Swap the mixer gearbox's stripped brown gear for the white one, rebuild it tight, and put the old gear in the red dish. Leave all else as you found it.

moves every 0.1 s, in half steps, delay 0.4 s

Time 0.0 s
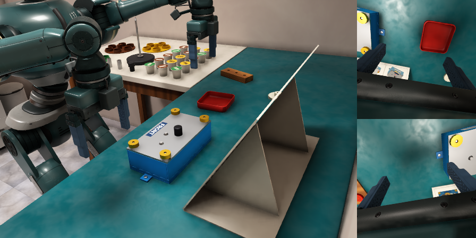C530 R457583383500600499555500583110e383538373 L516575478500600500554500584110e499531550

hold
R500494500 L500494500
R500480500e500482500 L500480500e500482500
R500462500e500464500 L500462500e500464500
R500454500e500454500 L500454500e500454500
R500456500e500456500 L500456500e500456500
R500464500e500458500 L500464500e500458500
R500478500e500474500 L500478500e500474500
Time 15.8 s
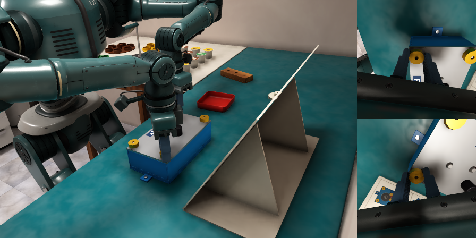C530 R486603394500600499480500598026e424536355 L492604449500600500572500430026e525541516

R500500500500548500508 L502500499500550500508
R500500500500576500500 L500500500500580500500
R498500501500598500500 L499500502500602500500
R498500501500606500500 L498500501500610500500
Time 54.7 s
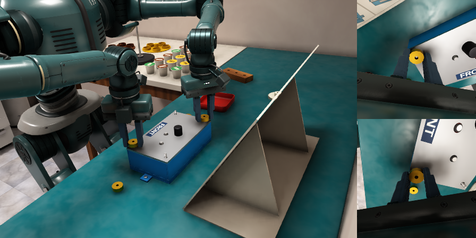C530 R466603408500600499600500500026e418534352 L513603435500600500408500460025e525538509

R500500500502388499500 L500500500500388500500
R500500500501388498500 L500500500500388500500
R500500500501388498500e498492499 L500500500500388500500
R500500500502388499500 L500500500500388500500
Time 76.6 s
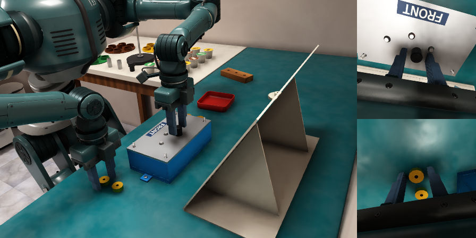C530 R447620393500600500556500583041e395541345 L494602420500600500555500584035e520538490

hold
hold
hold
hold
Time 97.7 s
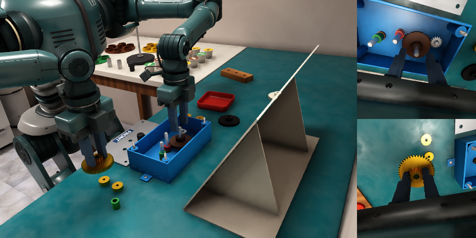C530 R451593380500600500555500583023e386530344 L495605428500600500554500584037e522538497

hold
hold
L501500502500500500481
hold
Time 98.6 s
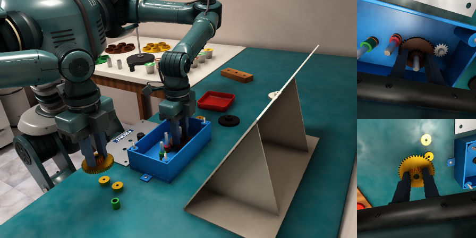C530 R451593380500600500555500583023e386530344 L495614428500600500555500584027e522544496

hold
L500480500500498500500
L500460500500496500500
L500446500500494500500
L500440500500494500500e502462501
L501438504500494500500
L506442513500492500500
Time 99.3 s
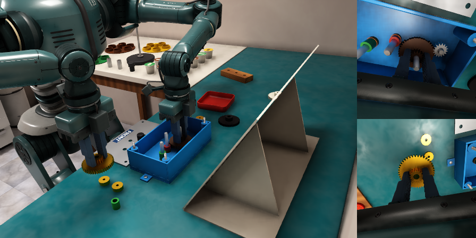C530 R451593380500600500555500583023e386530344 L495612428500600500554500584022e522543496

L520458540502492499500
L533474565500494500500
L543490583500494500500
L545498593501492502500
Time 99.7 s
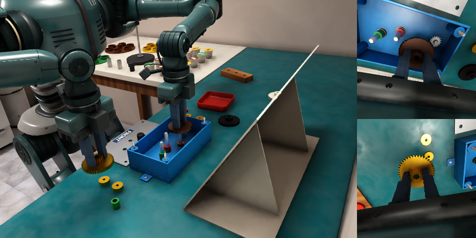C530 R451593380500600500555500583023e386530344 L495598428500600499550501587022e523534498

L546500595502492501500
L545500593502494499500
L547500593500494500500
L547500593500492500500e475500603
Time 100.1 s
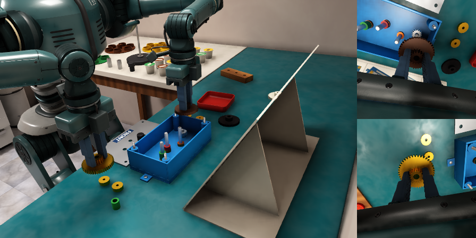C530 R451593380500600500555500583023e386530344 L502593440500600499546501589022e525533511

L547500593502492499500e469496596
L547500593502494499500
L545504593500494500500
L544512589500492500500
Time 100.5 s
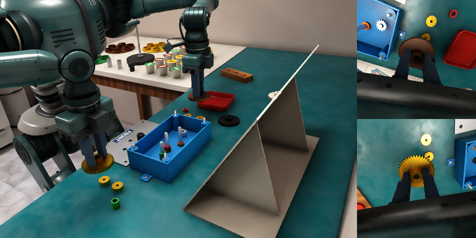C530 R451593380500600500555500583023e386530344 L512593460500600499541501591022e523534535

L536532573502492499500
L528548552502494499500
L517548529500494500500
L505538511500492500500
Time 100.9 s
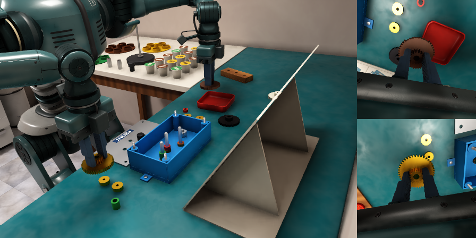C530 R451593380500600500555500583023e386530344 L523594483500600499535501594022e513535560

L501522502
hold
hold
hold
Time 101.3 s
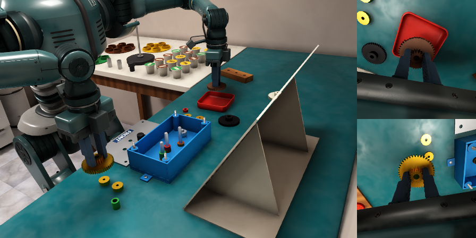C530 R451593380500600500555500583023e386530344 L528602493499600500531500595022e509537564

L498518501
L498538501
L498548501
L498546501
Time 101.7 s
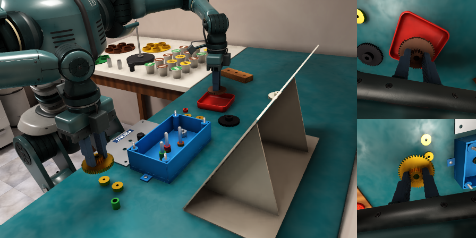C530 R451593380500600500555500583023e386530344 L528605493500600500529500596022e509538564

L500536500e505502495
L500524500
L500512500
L500506500500500500515
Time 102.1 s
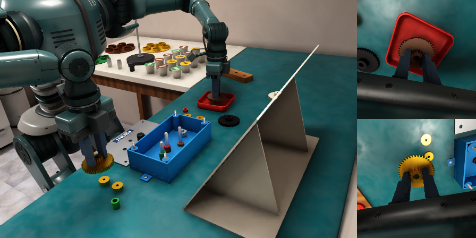C530 R451593380500600500555500583023e386530344 L528613493499600500529500596022e510540563

hold
hold
hold
hold
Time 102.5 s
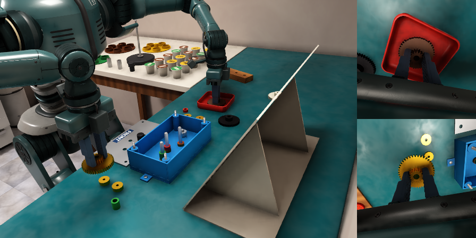C530 R451593380500600500555500583023e386530344 L528618493500600500529500596023e511540562

hold
L501480502
L501458502
L509438502
L524432504500498500506
L552448506500496500500
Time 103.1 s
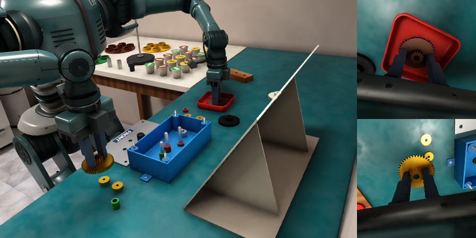C530 R451593380500600500555500583023e386530344 L528618493499600500529500596037e510540563

L575472508500494500500
L590490510500492500500
L597498512500492500500
L599500513500492500500
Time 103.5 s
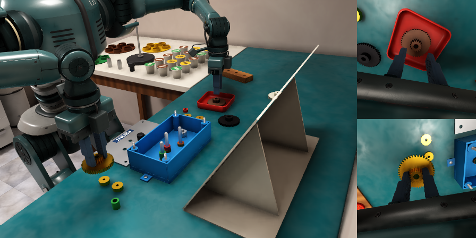C530 R451593380500600500555500583023e386530344 L530606493500600500529500596039e509538564

L601500513501492498500e525496464
L601500511501492498500e527494455
L599500511499492498500
L593500511499492498500
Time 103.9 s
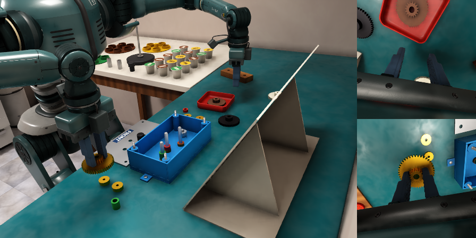C530 R451593380500600500555500583023e386530344 L548602495499600500523501597043e512537560

L582500510499492498500
L562500507501494498500
L541500505
L521500502
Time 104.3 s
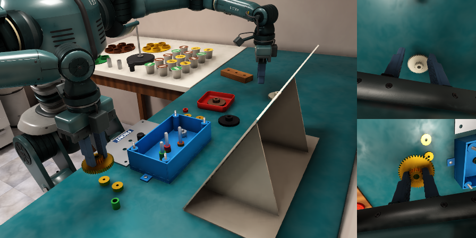C530 R451593380500600500555500583023e386529344 L572602498499600500517501599043e519537548

hold
hold
hold
L501516502
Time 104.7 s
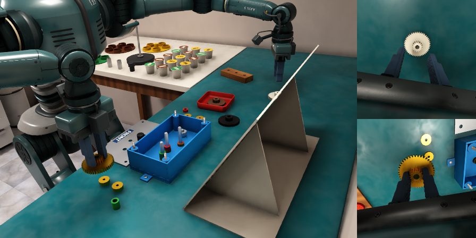C530 R451593380500600500555500583023e386529344 L583602499500600500513500599043e522538541

L501534502
L501546502
L501548502
L500548500
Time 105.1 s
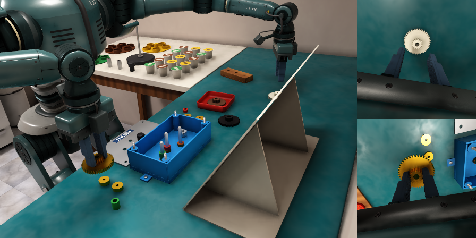C530 R451593380500600500555500583023e386529344 L584602500500600500513500599043e522538540

L500544500
L500532500
L500520500
L500510500
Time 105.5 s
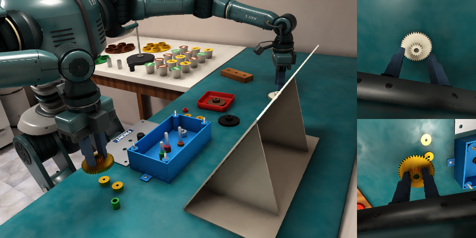C530 R451593380500600500555500583023e386529344 L584612500500600500513500599043e522541539

hold
hold
L500500500500498500475
hold
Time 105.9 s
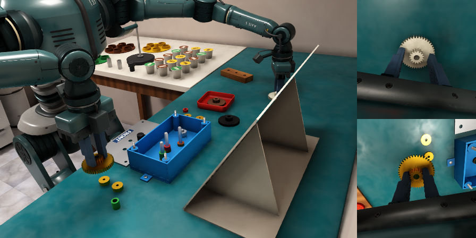C530 R451593380500600500555500583023e386529344 L584619500500600500513500599043e522545537

hold
hold
hold
hold
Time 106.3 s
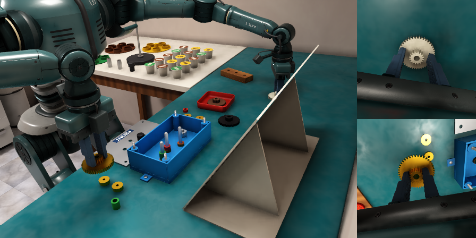C530 R451593380500600500555500583023e386529344 L584619500500600500513500599032e522545537

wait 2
L500480500
L500456500500502500500
L498426499500504500500
L492408494500508500500
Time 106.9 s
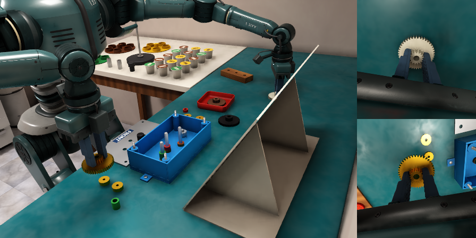C530 R451593380500600500555500583023e386529344 L584619500500600500513500599022e522545537

L476410480500510500500
L455426467501510502500
L436456450501510502500e492474517
L422482437500510500500
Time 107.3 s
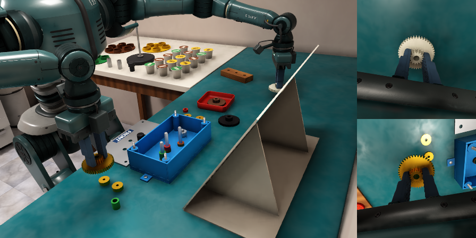C530 R451593380500600500555500583023e386529344 L584607500501600500515500599022e522541539

L414496431500510500500
L413498429499510502500
L414500431499510502500
L414502431501510502500
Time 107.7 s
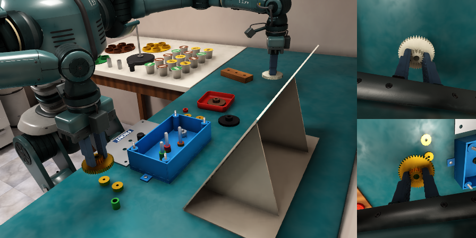C530 R451593381500600500555500583023e386530344 L573594491501600500522499597022e521534543

L413502429500510500500
L413500429498510501500e510490464
L414500431499510502500e511494459
L416498431501510502500e512496449
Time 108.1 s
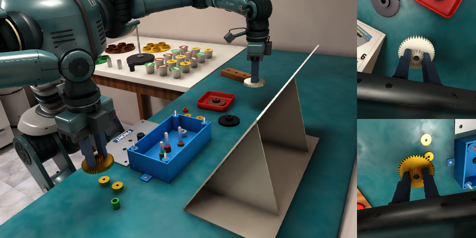C530 R451593380500600500555500583023e386530344 L555594476500600500530500596022e521534543

L414502431500510500500e511498445
L414500431500510500500e510496439
L414498431500510500500
L416500431498510501500
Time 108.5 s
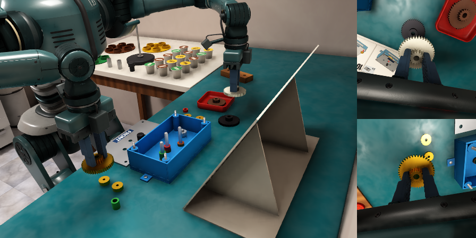C530 R451593380500600500555500583023e386530344 L536594461500600500537500593022e523533536

L416502431498510501500
L416500431501510502500
L419504436501510502500
L430512443500510500500
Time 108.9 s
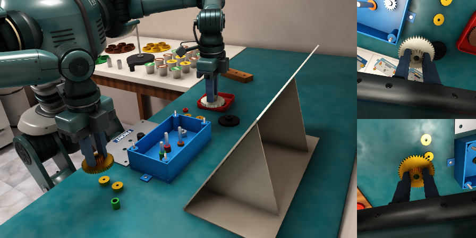C530 R451593380500600500555500583023e386530344 L517594446501600500544499590022e525532522

L452522462498510501500
L476528480498510501500
L492520494
L498508499
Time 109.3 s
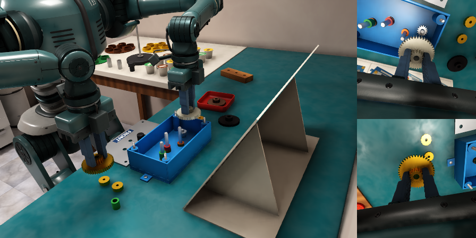C530 R451593380500600500555500583023e386530344 L500595432500600500550500587022e524533504

hold
hold
hold
L502504499e500496500
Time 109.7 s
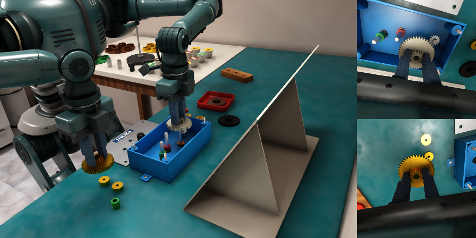C530 R451593380500600500555500583023e386530344 L495599428500600500555500584022e522535497

L502508499e499498498
L500510500e499500498
L500510500
L500510500
L500510500
L500510500
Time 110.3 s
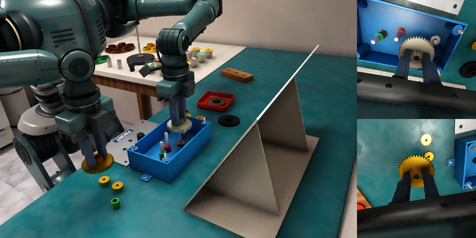C530 R451593380500600500555500583023e386530344 L495600428500600500555500584022e522535497

L500510500
L501512502
L499510502
L500510500
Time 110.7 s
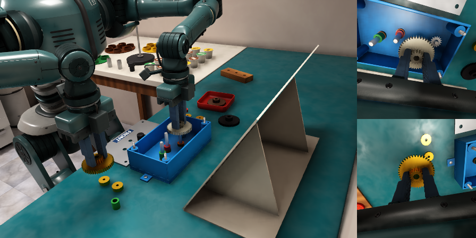C530 R451593380500600500555500583023e386530344 L495602428500600500555500584022e522536497

L500510500
L500510500
L500510500
L499510498
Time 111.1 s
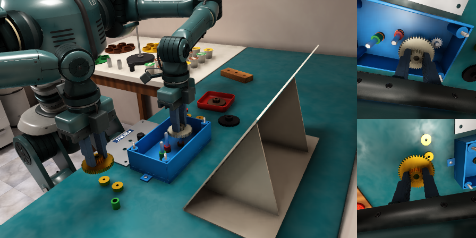C530 R451593380500600500555500583023e386530344 L495605428500600500555500584022e522537496

L499510498
L500510500
L500510500
L500510500
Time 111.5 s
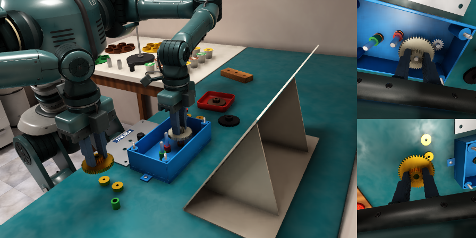C530 R451593380500600500555500583023e386530344 L495607428500600500555500584022e522538496

L500510500
L500510500
L500510500
L500510500
